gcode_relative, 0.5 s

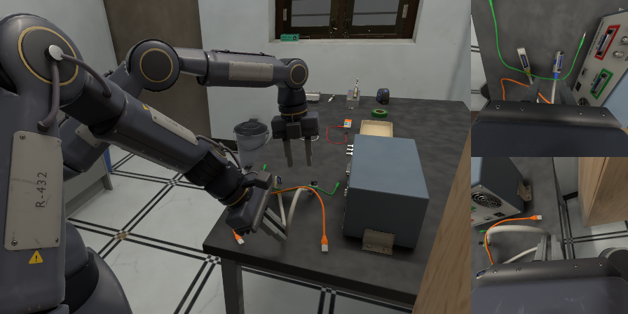R 492 13 868, 56 -31 -77, -73 -62 -28, 8. L 657 167 915, 6 -16 -99, 73 -67 15, 38. Camera 196 -403 1320, 39 79 -47, 88 -46 -5

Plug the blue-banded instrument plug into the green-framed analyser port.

T1 G91 G1 X-0.4 Y-15.7 Z1.2 A-7.3 B-6.8 C0.7 S0.0
T2 G91 G1 X17.7 Y-10.2 Z-22.4 A1.9 B1.0 C-1.6 S37.6
